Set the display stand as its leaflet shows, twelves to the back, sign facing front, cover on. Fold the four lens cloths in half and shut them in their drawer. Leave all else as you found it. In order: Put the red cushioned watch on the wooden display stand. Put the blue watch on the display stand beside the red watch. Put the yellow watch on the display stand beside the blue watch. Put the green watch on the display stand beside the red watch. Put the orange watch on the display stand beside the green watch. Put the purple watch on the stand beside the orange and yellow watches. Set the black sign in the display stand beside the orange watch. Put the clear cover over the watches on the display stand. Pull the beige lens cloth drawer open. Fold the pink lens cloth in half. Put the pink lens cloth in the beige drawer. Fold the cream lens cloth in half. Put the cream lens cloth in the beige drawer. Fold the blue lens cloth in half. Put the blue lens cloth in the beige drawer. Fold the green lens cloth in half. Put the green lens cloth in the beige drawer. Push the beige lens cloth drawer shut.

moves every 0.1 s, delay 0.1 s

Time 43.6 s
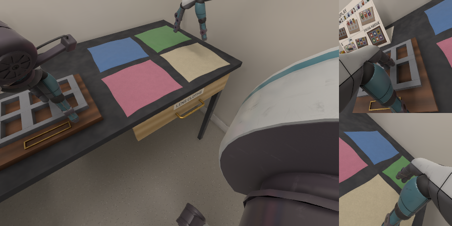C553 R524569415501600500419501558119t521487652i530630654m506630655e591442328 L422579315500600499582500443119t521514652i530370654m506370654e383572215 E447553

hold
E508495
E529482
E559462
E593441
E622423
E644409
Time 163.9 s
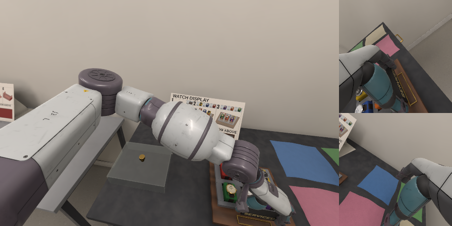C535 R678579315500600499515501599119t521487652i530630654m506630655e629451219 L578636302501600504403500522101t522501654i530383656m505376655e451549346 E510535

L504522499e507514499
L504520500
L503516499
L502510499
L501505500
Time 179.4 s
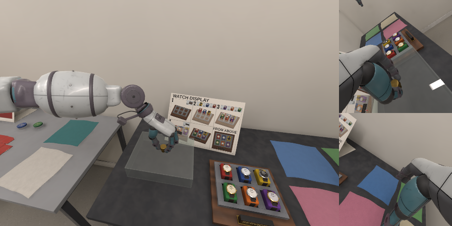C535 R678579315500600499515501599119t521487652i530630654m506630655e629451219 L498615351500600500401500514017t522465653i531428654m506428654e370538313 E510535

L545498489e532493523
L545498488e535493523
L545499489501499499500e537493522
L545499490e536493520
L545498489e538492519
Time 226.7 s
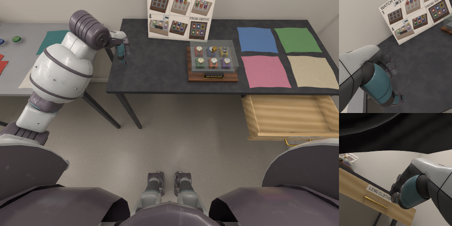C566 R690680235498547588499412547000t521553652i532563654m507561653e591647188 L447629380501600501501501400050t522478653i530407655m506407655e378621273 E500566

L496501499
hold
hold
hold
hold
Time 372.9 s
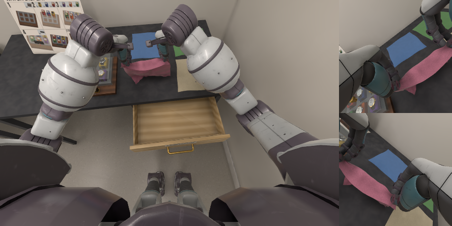C566 R496624378500600501469499595000t521550651i530567654m506565652e590629305 L452624370500600501504501400000t522447651i530430653m506433652e386629271 E500566

R501477498501500501500 L500477500502501500500
R501477498502500501500 L500477500
R501477499 L500477499501500500500
R501479499501501500500 L500479500501500500500
R500485499 L500485500
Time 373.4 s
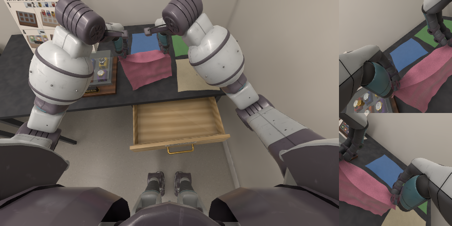C566 R497612377499600504469496595000t521550651i530567654m506565652e589626309 L451612370500600504503504400000t522447651i530430653m506433652e386626277 E500566

R500491499 L499492500501500500500
R500497500500500500500
hold
R500500500
L501500500
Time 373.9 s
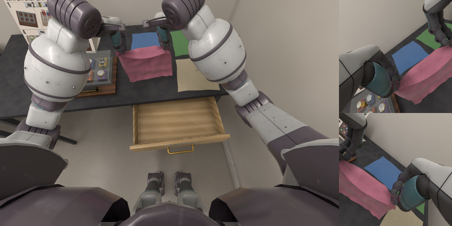C566 R497608377499600505470495595000t521550651i530567654m506565652e588624311 L451608370500600505503505400000t522447651i530430653m506433652e386625279 E500566

hold
hold
L500499500
hold
hold
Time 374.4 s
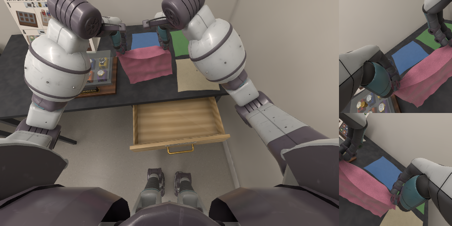C566 R497608377499600505470495595000t521550651i530567654m506565652e588624311 L451608370500600505503505400000t522447651i530430653m506433652e386625279 E500566

hold
hold
hold
B493500500
B479500500
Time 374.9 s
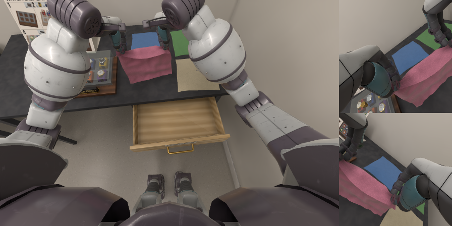C566 R497608377499600505470495595000t521550651i530567654m506565652e588624311 L451608370500600505503505400000t522447651i530430653m506433652e386625280 E500566

B463500500
B451500500
B445500500
B448500500
B460500500
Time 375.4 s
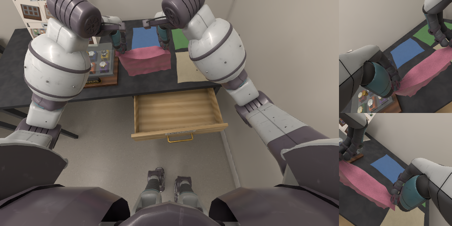C566 R497607377499600505470495595000t521550651i530567654m506565652e588624312 L451607371500600505503505400000t522447651i530430653m506433652e386625280 E500566

R500503506500500500500 B477500500
hold
hold
R500503504
hold
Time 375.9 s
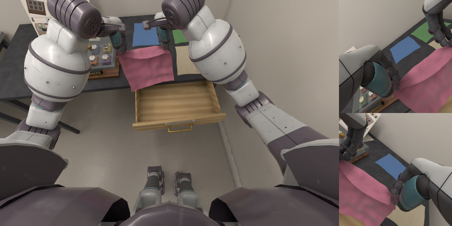C566 R497608377499600506470494595000t521550651i530567654m506565652e588624311 L451608370500600506503506400000t522447651i530430653m506433652e386625279 E500566

hold
hold
hold
hold
hold
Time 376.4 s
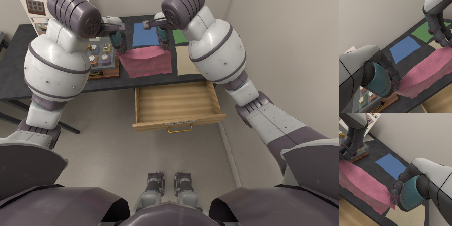C566 R497607377499600505470494595000t521550651i530567654m506565652e588624312 L451607371500600505503505400000t522447651i530430653m506433652e386625280 E500566

hold
hold
hold
hold
hold
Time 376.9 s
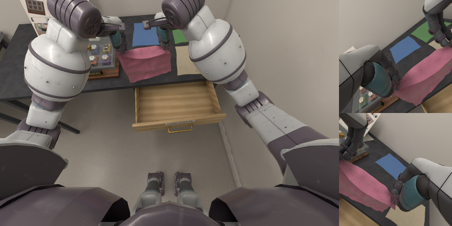C566 R497608377499600505470494595000t521550651i530567654m506565652e588624311 L451607371500600505503505400000t522447651i530430653m506433652e386625280 E500566

hold
hold
hold
hold
hold
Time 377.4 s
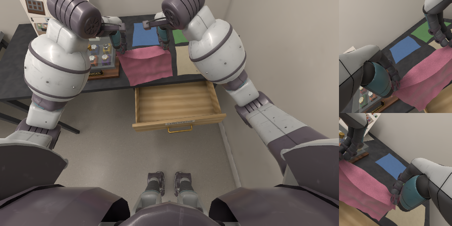C566 R497608377499600505470495595000t521550651i530567654m506565652e588624311 L451608370500600505503505400000t522447651i530430653m506433652e386625280 E500566

hold
hold
hold
hold
hold
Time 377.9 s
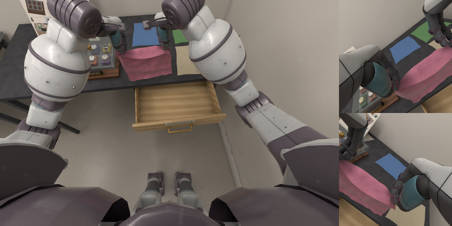C566 R497608377499600505470495595000t521550651i530567654m506565652e588624311 L451608370500600505503505400000t522447651i530430653m506433652e386625280 E500566

hold
hold
hold
hold
hold
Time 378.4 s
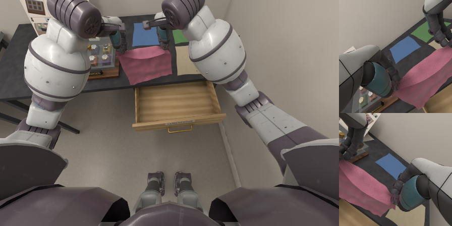C566 R497608377499600505470495595000t521550651i530567654m506565652e588624311 L451608370500600505503505400000t522447651i530430653m506433652e386625280 E500566

hold
hold
hold
hold
hold
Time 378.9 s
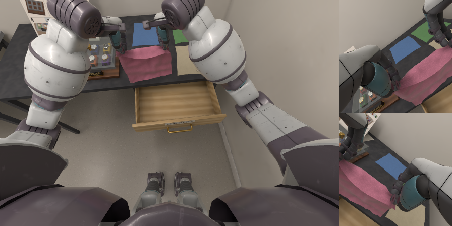C566 R497608377499600505470495595000t521550651i530567654m506565652e588624311 L451608370500600505503505400000t522447651i530430653m506433652e386625280 E500566

hold
hold
hold
hold
hold
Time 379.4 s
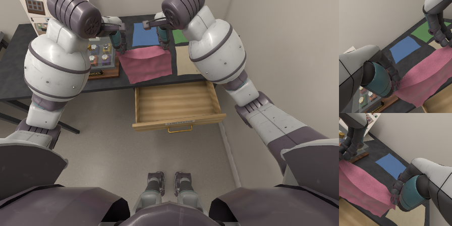C566 R497608377499600505470495595000t521550651i530567654m506565652e588624311 L451608370500600505503505400000t522447651i530430653m506433652e386625280 E500566

hold
hold
hold
hold
hold
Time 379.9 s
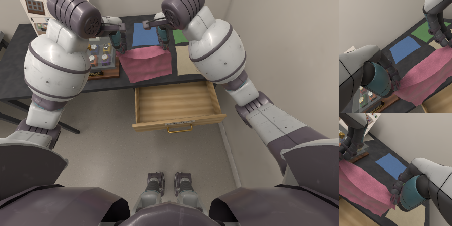C566 R497608377499600505470495595000t521550651i530567654m506565652e588624311 L451608370500600505503505400000t522447651i530430653m506433652e386625280 E500566

hold
R501501498 L501501499
R503502496 L503502496
R507505492 L507505492
R511507487 L510507488
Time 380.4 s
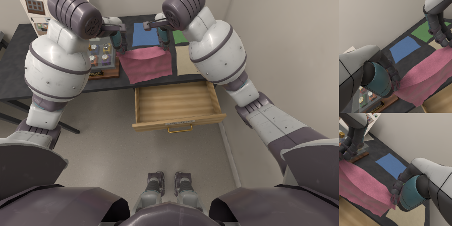C566 R498608376499600505470495595000t521550651i530567654m506565652e589625310 L452608370500600505503505400000t522447651i530430653m506433652e386625279 E500566

R513509485 L512509485
R513509484 L513509484
R513510484 L513510484
R513511484 L512511485
R513515484499500500500 L512515485499500500500
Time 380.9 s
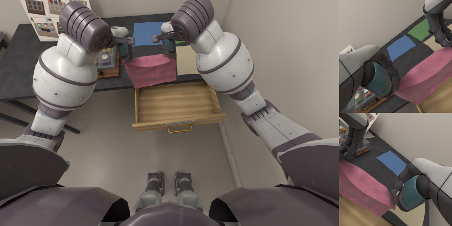C566 R504612369498600506470494595000t521550651i530567654m506565652e596628303 L458612363500600506503506400000t522447651i530430653m506433652e388629276 E500566

R513519484498500500500 L513519485
R513522484 L513521484498501500500
R512521484499500499500 L513521484
R512522484499500499500 L512521485499500500500
R512522484498500499500 L512522485499500500500
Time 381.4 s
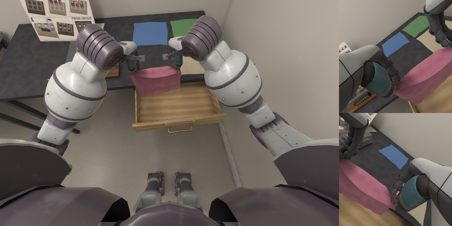C566 R511622360499600504470496595000t521550651i530567654m506565652e604633292 L465622355500600504502504400000t522447651i530430653m506433652e390633269 E500566

R513522484 L512522484499500500500
R512521485 L512520484499500500500
R510518485499500500500 L511518485499500500500
R509516485 L509515486499500500500
R507514486 L507514486
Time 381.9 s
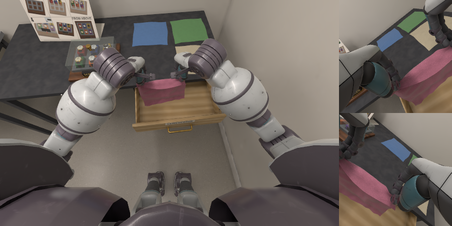C566 R517633352500600502470498595000t521550651i530567654m506565652e613635279 L471633347500600502503502400000t522447651i530430653m506433652e392638261 E500566

R507514486 L506513487
R507513487e513499484 L506513486499500500500
R507514487499500500500e513498484 L507513486
R507514486 L507513486
R506513486 L507512487
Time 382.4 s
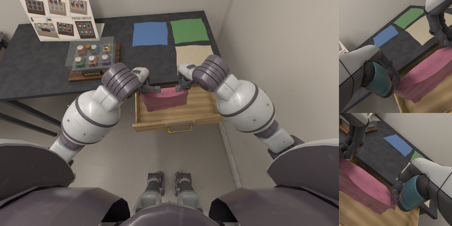C566 R521640345500600501470499595000t521550651i530567654m506565652e620635270 L475640340500600501503501400000t522447651i530430653m506433652e393640254 E500566

R506513486 L506513486499500500500e499502489
R506512488 L506511487
R505509492 L504508491
R503505495 L503505496
R501502498
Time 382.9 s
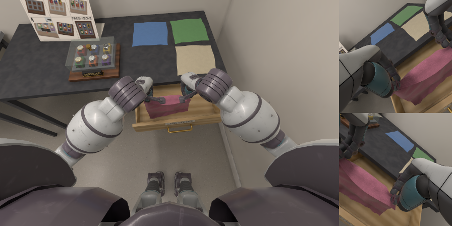C566 R524646339500600501470499595000t521550651i530567654m506565652e625635261 L478645333500600500503500400000t522447651i530430653m506433652e394642248 E500566

R500501500499500499500
hold
R500500500500500500500
L500500499
L500500499
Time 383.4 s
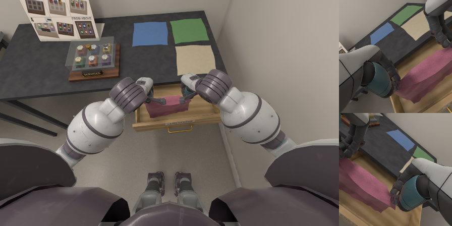C566 R524647338500600500470500595000t521550651i530567654m506565652e625635261 L478646333500600500503500400000t522447651i530430653m506433652e394642248 E500566

hold
hold
R500499501
L499500500
hold
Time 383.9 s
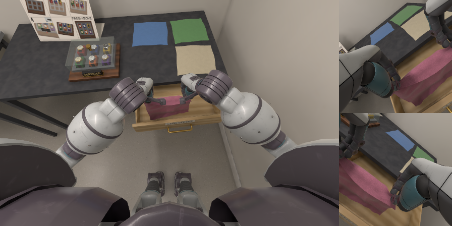C566 R524646338500600500470500595000t521550651i530567654m506565652e625635260 L478646333500600500503500400000t522447651i530430653m506433652e394642247 E500566

R499500500
hold
hold
hold
hold
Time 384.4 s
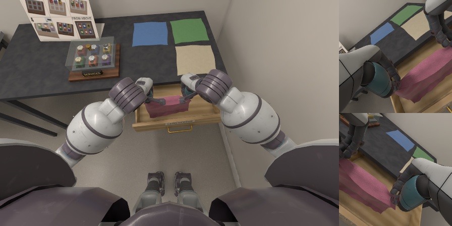C566 R524646338500600500470500595000t521550651i530567654m506565652e625635261 L478646333500600500503500400000t522447651i530430653m506433652e393642247 E500566

hold
hold
hold
hold
hold
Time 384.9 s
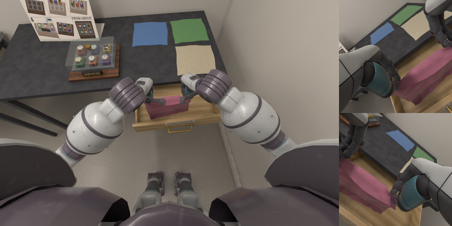C566 R524646338500600500470500595000t521550651i530567654m506565652e625635261 L478646333500600500503500400000t522447651i530430653m506433652e393642247 E500566

hold
hold
hold
R500502500 L500502501
R500505501 L500506501
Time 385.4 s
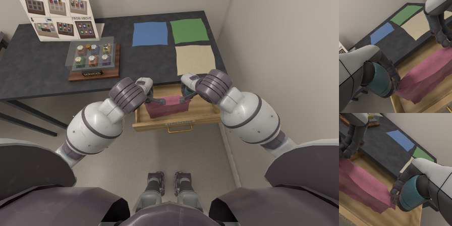C566 R524646338500600500470500595000t521550651i530567654m506565652e625635261 L478646333500600500503500400000t522447651i530430653m506433652e393642247 E500566

R500512502 L500512500
R500517504 L500518500
R500520506501500500500 L500520504501500500500
R499519509503500501500 L499519508503500500500
R499519511503500501500 L498518511504500499500
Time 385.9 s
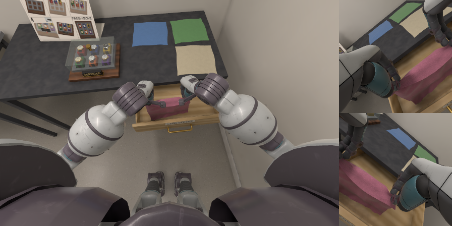C566 R524653340500600500470500595000t521550651i530567654m506565652e625636258 L478653334500600500503500400000t522447651i530430653m506433652e393642244 E500566

R498517513504500501500 L498518513504500499500
R498517514504500501500 L498517514504500500500e495497496
R498517514504500501500 L498517514504500500500e496498497
R498517515504500501500 L497517515504500500500e497499497
R498518514504500501500 L497518514504500500500e498500496
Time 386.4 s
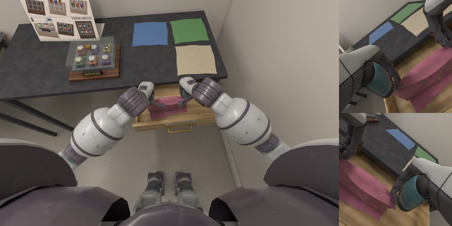C566 R523662347498600506470493595000t521550651i530567654m506565652e624637256 L477662341500600507502507400000t522447651i530430653m506433652e391641241 E500566

R498516515504500502500 L497516515505500500500
R498516515504500502500 L498516514504500500500
R499517515504500501500 L498517514504500500500
R499517514505500501500 L498517515504500499500
R498517514505500501500e496502498 L498517515504500499500
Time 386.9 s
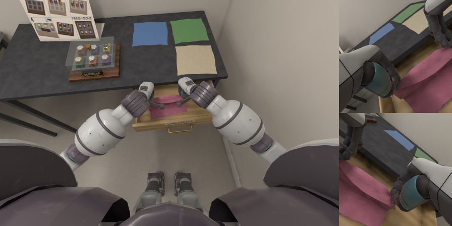C566 R521671355496599512470487595000t521550651i529567654m506565652e622639254 L476671349499599513502513401000t522447651i530430653m506433652e391641240 E500566

R498517514504500501500 L498516515505500500500
R498516516504500501500 L498516515505500500500
R498517515504500501500 L498518514504500500500
R498516514504500502500 L498517514504500500500
R499515513504500502500 L498515513504500500500e502501501
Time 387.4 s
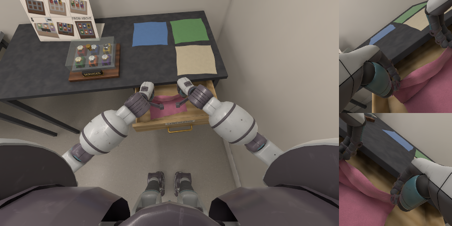C566 R520680363494598519470480593000t521551651i529567654m506565652e619641254 L474680357499598520502520402000t522447651i530430653m506433652e393642239 E500566

R499511509 L499511509
R499506505 L499506506502500500500
R499502502501500500500
hold
hold
